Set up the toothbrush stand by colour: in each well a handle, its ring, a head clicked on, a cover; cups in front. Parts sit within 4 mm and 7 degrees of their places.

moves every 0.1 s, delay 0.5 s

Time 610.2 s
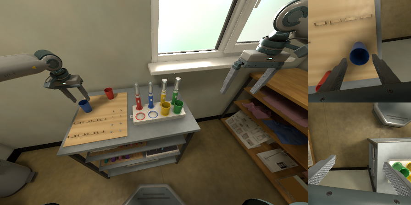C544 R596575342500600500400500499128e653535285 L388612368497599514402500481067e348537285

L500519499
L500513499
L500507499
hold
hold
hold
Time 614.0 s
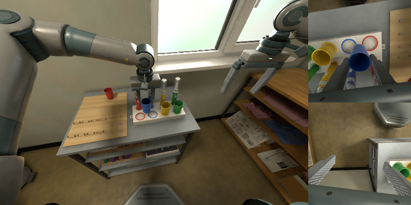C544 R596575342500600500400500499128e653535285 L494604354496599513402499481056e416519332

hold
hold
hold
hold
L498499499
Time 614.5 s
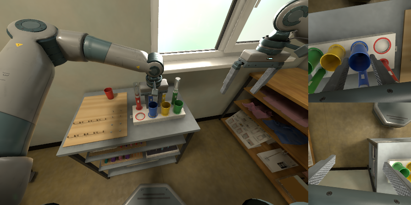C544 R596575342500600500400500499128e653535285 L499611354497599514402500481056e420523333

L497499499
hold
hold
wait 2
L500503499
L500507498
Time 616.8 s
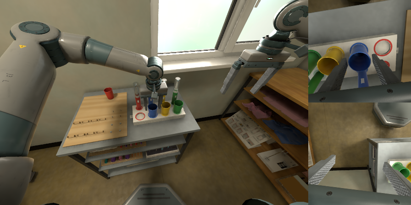C544 R596575342500600500400500499128e653535285 L499612354497599514402500481067e419523333

L434495494e440502476
L433504502e442511477
L434506513e446515477
L437507524e453517479
L440506532e462517482
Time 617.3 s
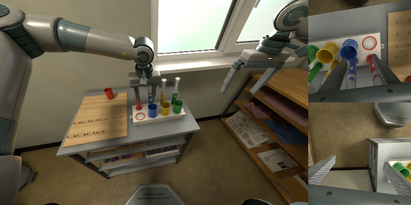C544 R596575342500600500400500499128e653535285 L482596351497599514402500481067e404514326

L444505539e470517486
L446505543e477516489
L449504547e484514493
L451504549
L453504550
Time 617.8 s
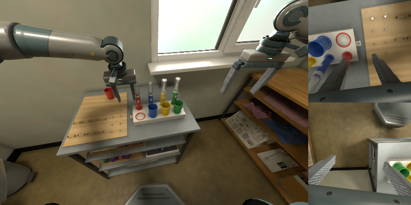C544 R596575342500600500400500499128e653535285 L457598359498599514402500481067e382519316

L454505550
L455507551
L456509550
L459515547
L464520541
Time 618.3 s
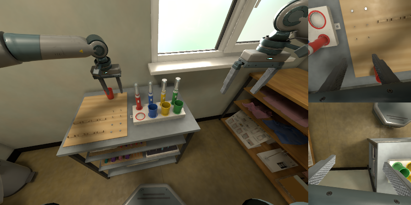C544 R596575342500600500400500499128e653535285 L438600377498599513402500481067e375525313

L475523528
L486523515
L496516506
hold
hold
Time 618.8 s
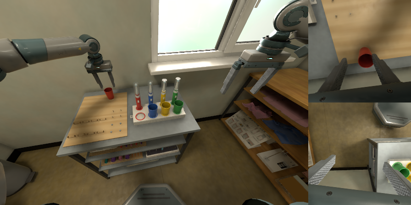C544 R596575342500600500400500499128e653535285 L419606398497599513402500481067e376532316

hold
hold
hold
hold
hold
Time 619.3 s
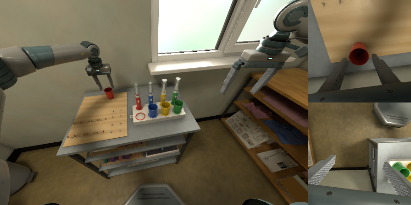C544 R596575342500600500400500499128e653535285 L417612401497599514402500481067e377536318

L501499498
Le503498502
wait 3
L499506500
L498513500
L498519500
L499519499
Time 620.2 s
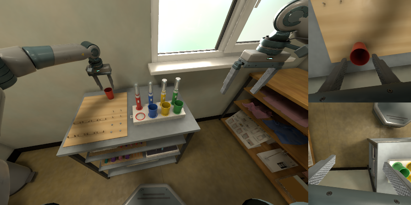C544 R596575342500600500400500499128e653535285 L417612401497599514402500481067e377536318

L500514499
hold
hold
hold
L499499499500500500486
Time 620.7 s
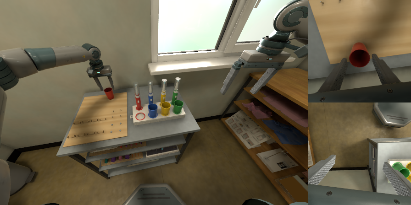C544 R596575342500600500400500499128e653535285 L417617401497599514402500481067e378538318

hold
hold
L500499499500500500495
L500497498
L502487496
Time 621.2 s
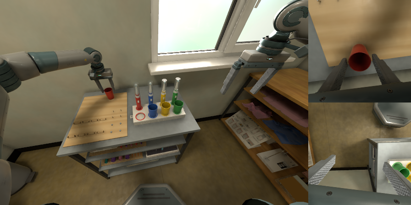C544 R596575342500600500400500499128e653535285 L417619401497599514402500481065e377539318

L505475492
L516466479
L527465465
L537472451e493478489
L542480444e495479490
L545488441
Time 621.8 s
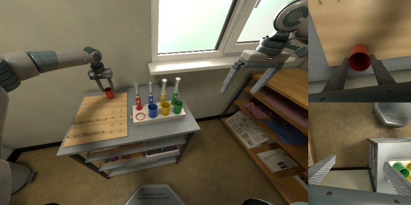C544 R596575342500600500400500499128e653535285 L418615400497599514402500481055e377538318

L547492441
L549495442
L552495444
L555495447e521487512
L559494452e530484517
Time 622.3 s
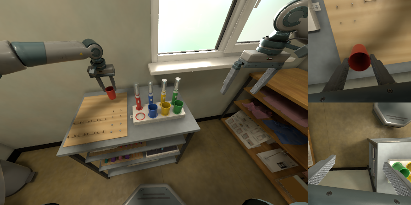C544 R596575342500600500400500499128e653535285 L432605383496599515402499481055e374529313

L563494460e540484522
L566496467e548486526
L564503475e550492527
L557511482
L539521488
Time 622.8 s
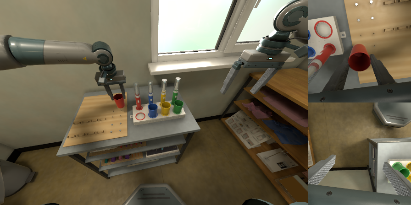C544 R596575342500600500400500499128e653535285 L453603361497599514402499481055e379523316

L520525493
L506520497
hold
hold
hold
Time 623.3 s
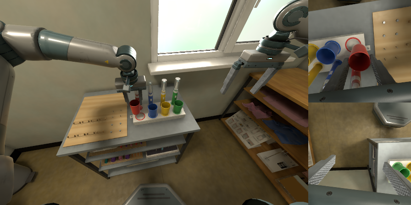C544 R596575342500600500400500499128e652535285 L478607351496599514402499481055e398520326

hold
hold
L499503499
L499507499
L499511499
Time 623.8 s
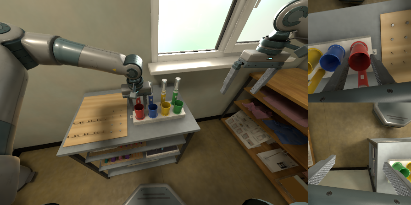C544 R596575342500600500400500499128e653535285 L479611350497599514402500481055e400523328

L499511499
L499508499
hold
hold
L499501499500500500512
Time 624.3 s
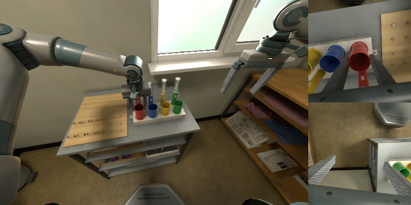C544 R596575342500600500400500499128e653535285 L479613350497599513402499481055e400524328

hold
hold
hold
L499497499
L499488499
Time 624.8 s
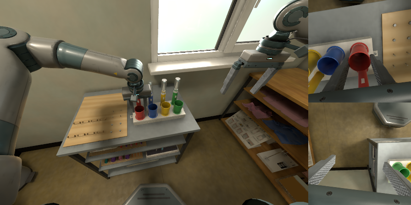C544 R596575342500600500400500499128e653535285 L479615350497599514402499481066e400526329

L499475498500500500510
L500459495e499475491
L501446491500500499514e498467487
L503440482
L504440472500500500509
L505444464
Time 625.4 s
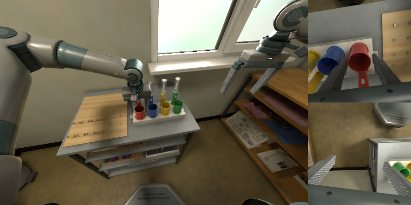C544 R596575342500600500400500499128e653535285 L479612350497599514402499481073e400524328

L506449462500500500504
L505458467e504472486
L504469475e504479489
L502482485
hold
